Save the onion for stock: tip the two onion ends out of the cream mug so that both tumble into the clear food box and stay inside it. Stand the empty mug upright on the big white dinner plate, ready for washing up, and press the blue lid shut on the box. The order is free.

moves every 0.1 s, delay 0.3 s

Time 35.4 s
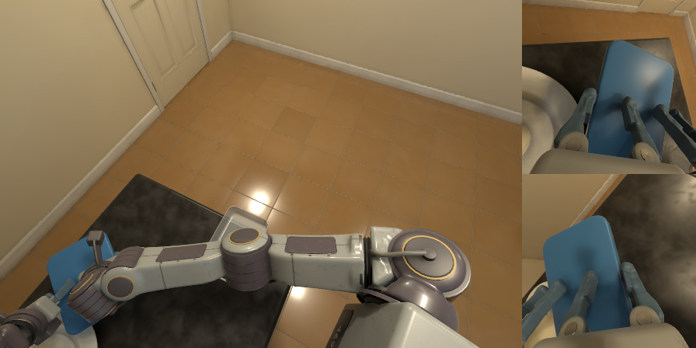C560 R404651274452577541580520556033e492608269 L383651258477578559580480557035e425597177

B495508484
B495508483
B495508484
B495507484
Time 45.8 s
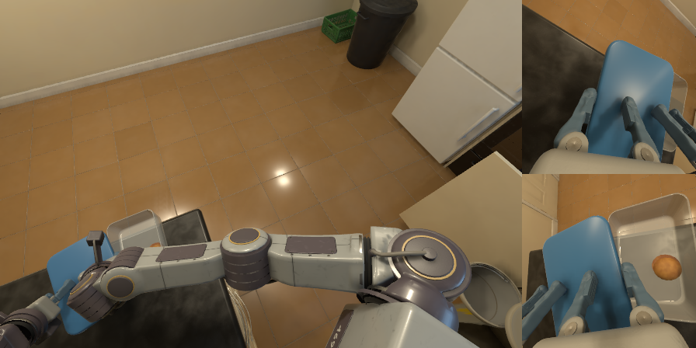C560 R404651274452577541580520556033e492608269 L383651258477578559580480557035e426597176

B499502496
hold
hold
hold
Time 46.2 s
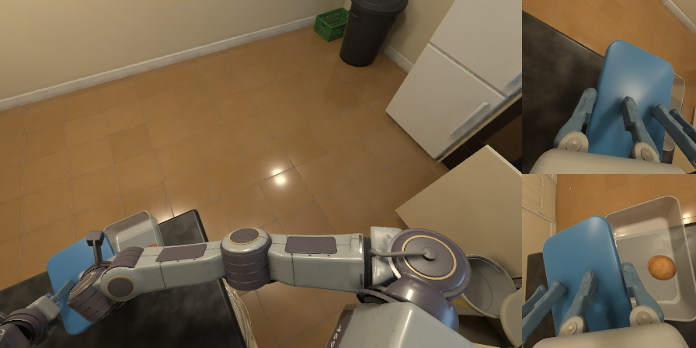C560 R404651274452577541580520556033e492608269 L383651258477578559580480557035e425597177

R500500499 L505500505
R503500502499501501500 L507501508500502499500
R508501507499502500500 L512502513500503499500
R512502511498503500500 L516502518500504498500
R516503515498504500500 L520503523499505498500
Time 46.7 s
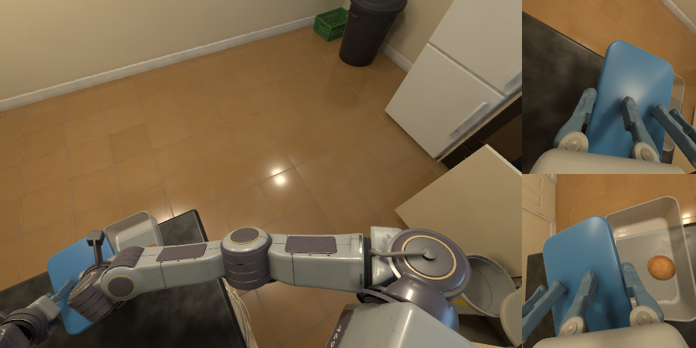C560 R404651274452577541580520556033e492608269 L383651258477578559580480557035e425597177

R519504518497504500500 L522504527499506498500
R521504520498505499500 L524504529499506498500
R522503521498505499500 L525504530499506498500
R522504521498505499500 L525504530499506498500
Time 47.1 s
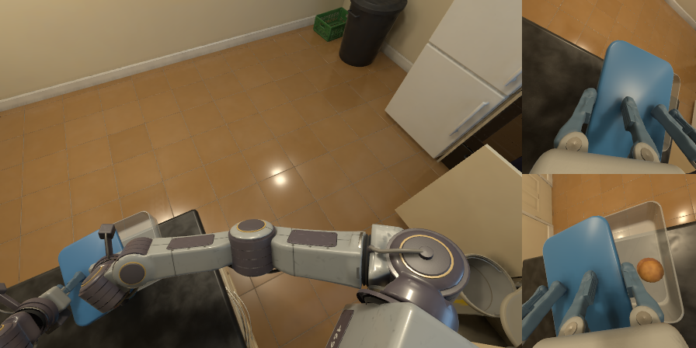C560 R409652278454578542583520553033e495612275 L387652263480579559582480554035e426597180

R521504520498505500500 L524505529499506498500
R518506517498505500500 L522506526499506498500
R514506513498504500500 L518507521
R509508509 L514508515500504499500
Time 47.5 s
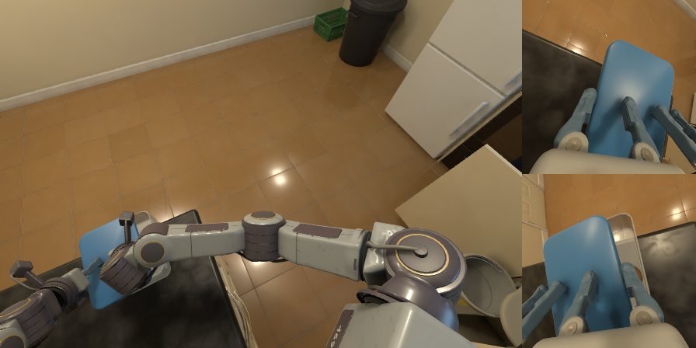C560 R417654285458580543586520547033e499619282 L394654272485580558584480550035e427597188

R504509505 L510508510
R501509501 L507509506
R499508499 L505508504
R498506498 L504507503
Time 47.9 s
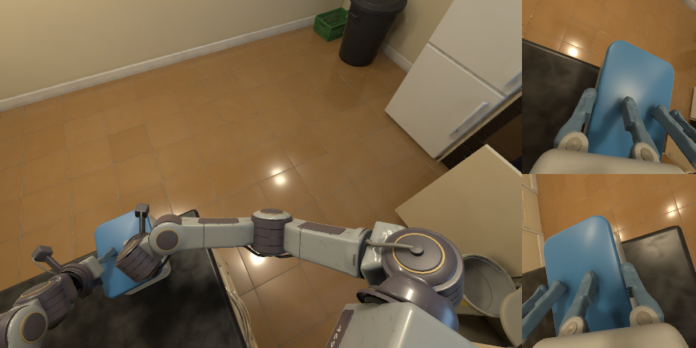C560 R422656290460581544588520543033e503624285 L398656278488581558586480546035e430597195

R498504498 L504505503
hold
R498501498499500501500
hold
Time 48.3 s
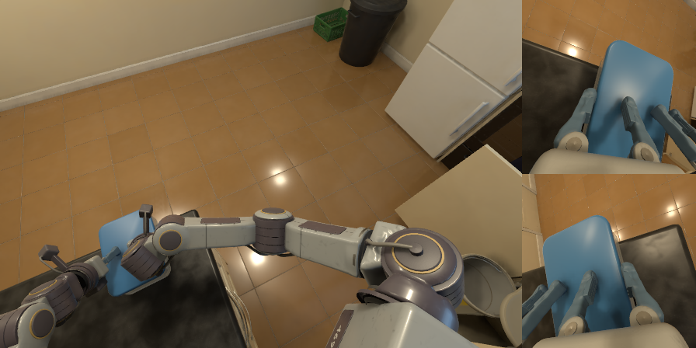C560 R422659291461581544588520543033e504624286 L399659279488581558587480546035e430599196

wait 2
L503501502
R497501498 L503502502
R497503498 L504504502
R498506498 L504505503
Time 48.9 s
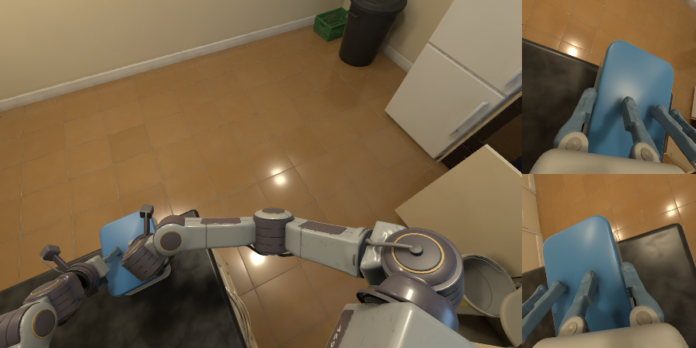C560 R423659291461581544588520543033e505625286 L399659279488581558587480546035e430599196

R498508498 L504508502
R498510498 L505510502
R498510498 L505510502500501498506
R498510498 L505510502
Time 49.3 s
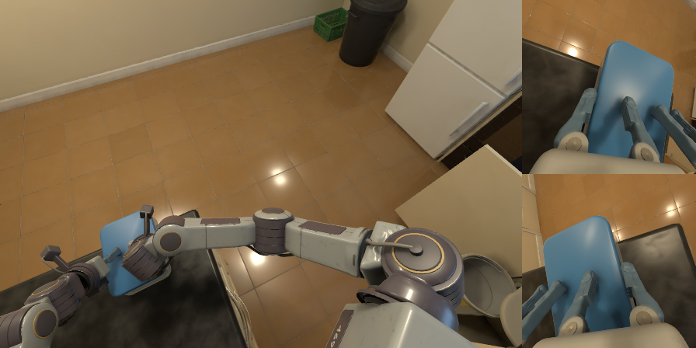C560 R422660291461581544588520543033e505625286 L399660279488581558587480546034e430600196

R501500499500500500500 L501500499500500500500
hold
hold
hold
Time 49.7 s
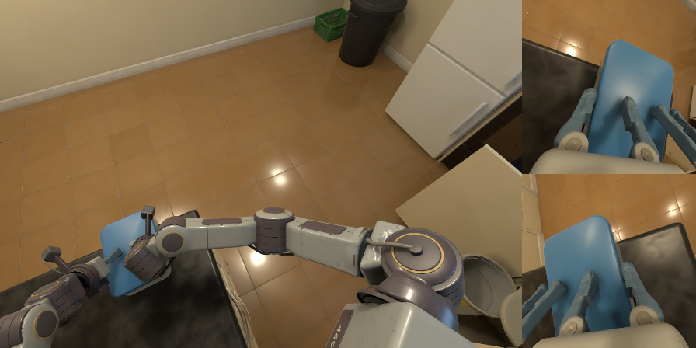C560 R422660291460580544588521543033e505625286 L399660279489580558587479545034e430600196

hold
R499503498500500499500 L504504502499500500509
R497504498499500499509 L506505503499501499490
R497499497 L507500503
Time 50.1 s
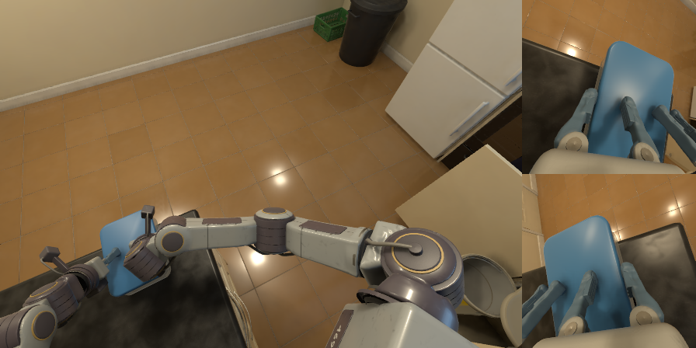C560 R423660291460580544588521543033e505625286 L399660278489580559587479545032e430600195

R497494497 L507494503
R498490497 L507491503
R497489497500499501505 L505489503500501499510
R496491498 L505493504
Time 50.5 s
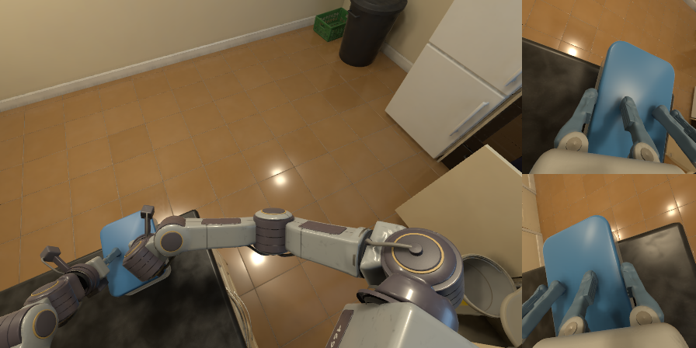C560 R423660291461581544588520543033e505625286 L399660278488581558587480546032e430600196

hold
R497498498500500501508 L504499503501501500497
R498499498 L503499502
hold
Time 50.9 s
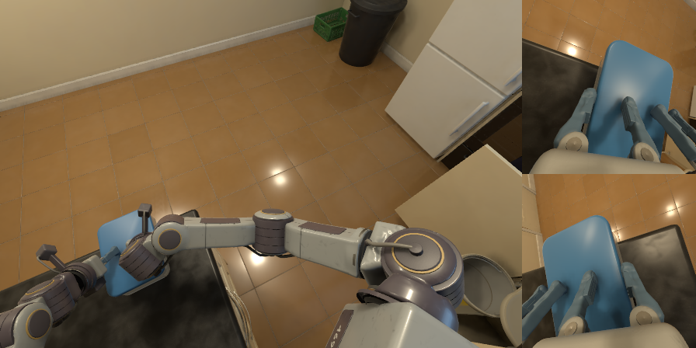C560 R422657291461581544588520543032e504624285 L399657279489581557586479546039e430598196

hold
R498499498499499500500
L504500503
hold
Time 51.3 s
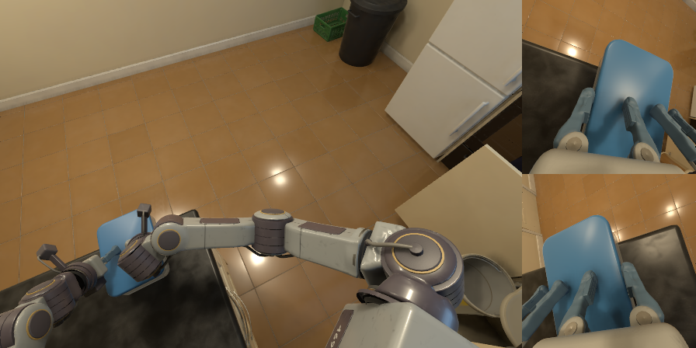C560 R422657291461581544589519542034e504624285 L399657278489581558587480546037e430598196

hold
R500500500500500500500 L500500500500500500500
hold
hold
hold
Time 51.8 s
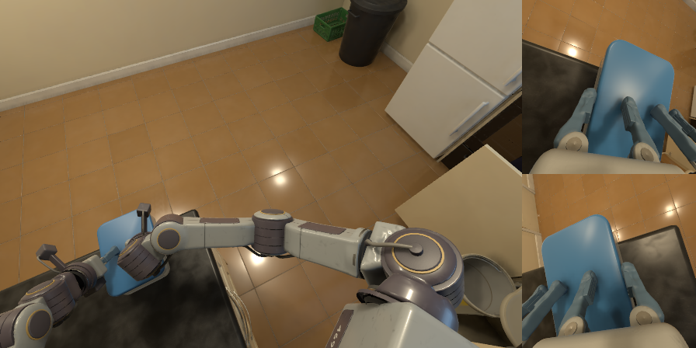C560 R422657291462581544588519543034e504624285 L399657278488581558587480546035e430598196

hold
R498500499500500502500 L503500503501501499500
R496501498 L504501504501501498500
R496504497499500502500 L504504504
R496506497499499502500 L504506504501501498500
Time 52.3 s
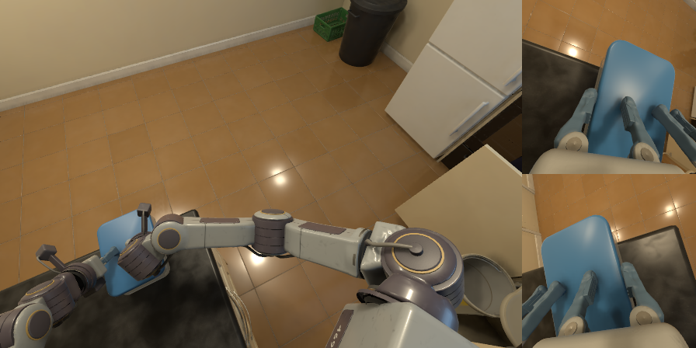C560 R423657291462581544588519543033e504624285 L399657278488581558587480546033e430598195

R497506498 L505507503
R498505498500499501515 L505506503501501499515
hold
hold
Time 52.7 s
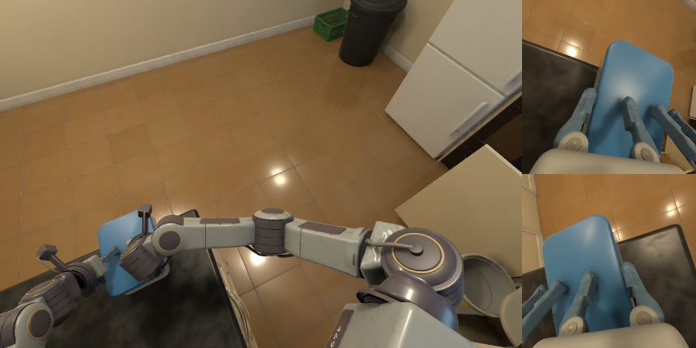C560 R422658291461581544588520542034e504624285 L399658279489581558587479545035e430598196

R497500498499500501500
hold
hold
R500499500
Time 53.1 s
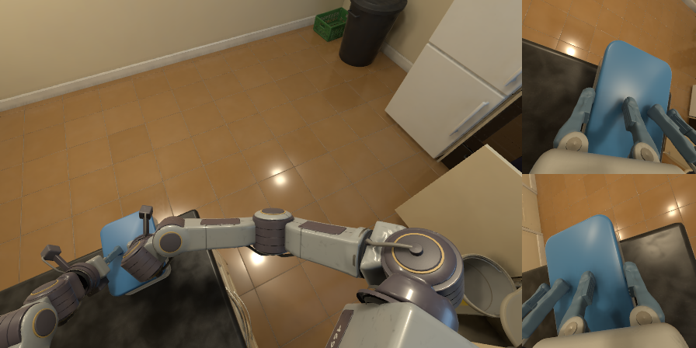C560 R422659290460581544588520543042e504624286 L400659279490581558587478545042e430599196

R501497501 L499497500
R502493501500500500504 L499495499
R503485501501499500500 L498489499
R504478501501498500510 L497485498500500500507
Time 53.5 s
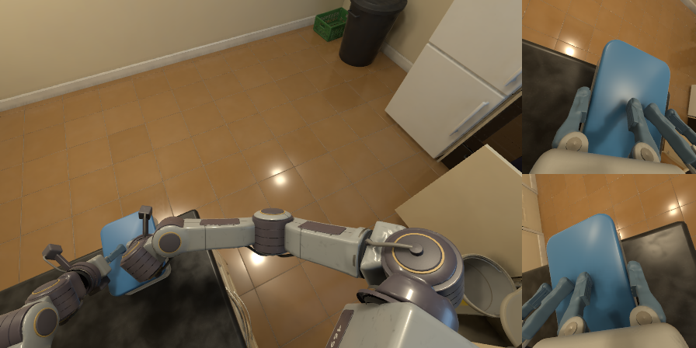C560 R421659290460581543588521543049e504624285 L400659279490580559587478544050e430599196

R507472500502495500500 L496479497500499501500
R509469499503491500508 L496475495500498502514
R512468498505487499500e510517494 L494470491500497503500
R514468497506483499508e516525492 L493467487500496505511
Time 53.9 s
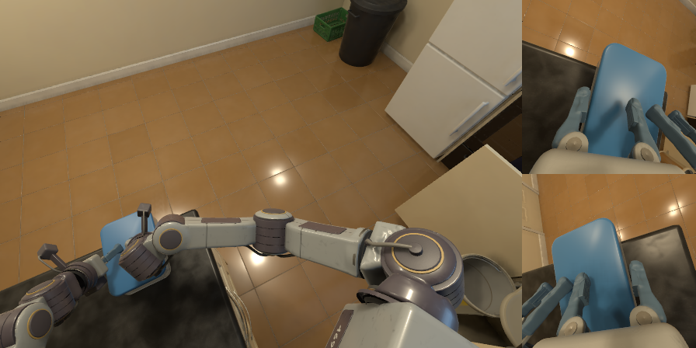C560 R422656290459581543588521543055e505625285 L400657279490580559587478545050e430598196

R516469496506481498500e519526492 L492465483500494507500
R517470495507480498500e518522494 L491465481499493508500
R517473495507481499500e514516496 L491467482499494507500
R515477495506483499500e510512497 L492470484499494507500
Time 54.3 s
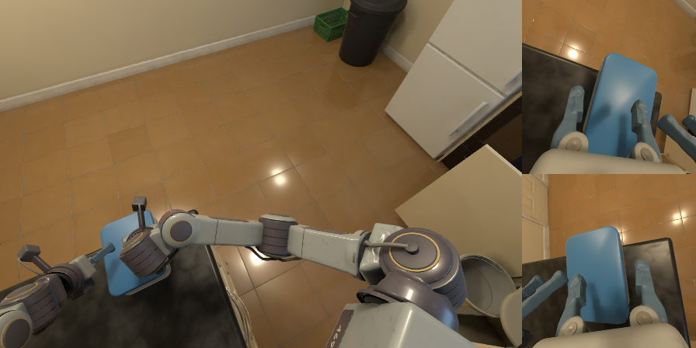C560 R426644290454579541581518556070e507630284 L398647276486580559586481547069e428593192

R511482497505487499500e507507498 L494478487
R507487498503491499500e504503500 L496484491500497504500
R504493499502495500500e502501500 L498491495500498502500
hold
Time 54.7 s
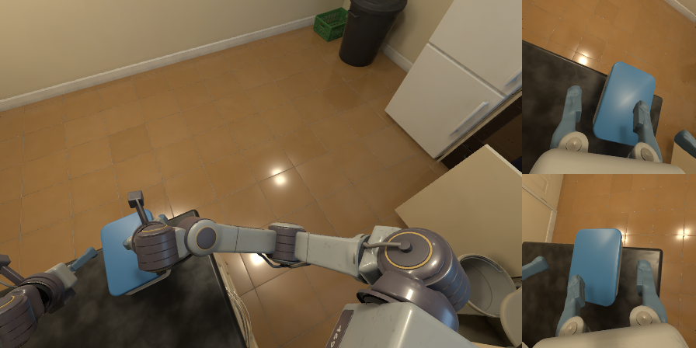C560 R431635288447577536567512573071e513636282 L395636270475579557584488554072e426588185

hold
hold
hold
hold
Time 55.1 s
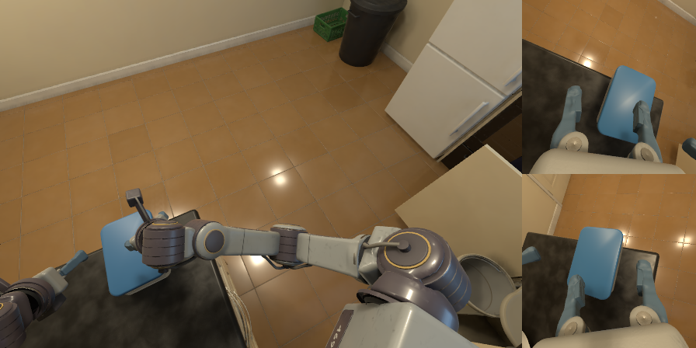C560 R433632288444576533561510579071e514637281 L394632268470578556582491556072e426586183

hold
hold
hold
hold
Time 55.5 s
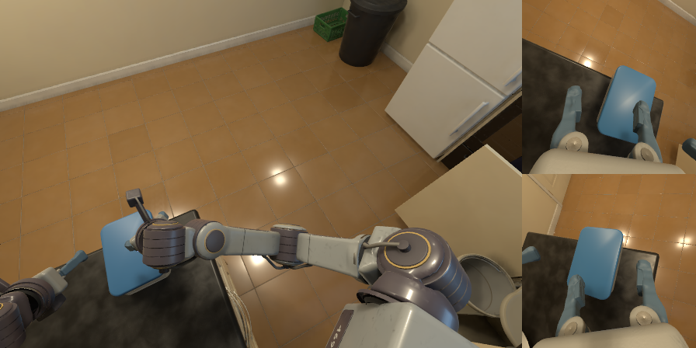C560 R433632288444576533561510579071e514637282 L394632268470578556582491556072e426586183

hold
hold
hold
hold
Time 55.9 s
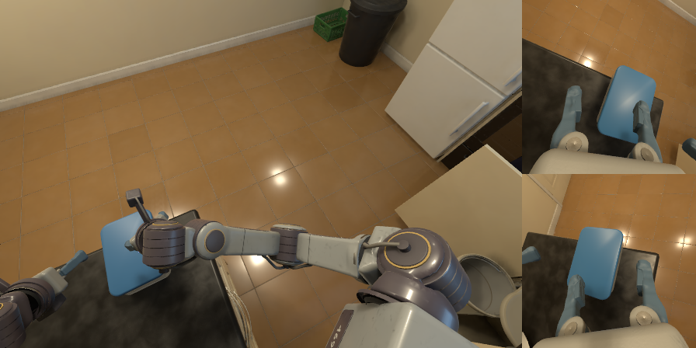C560 R433632288444576533561510579071e514637282 L394632268470578555582491556072e426586183

done
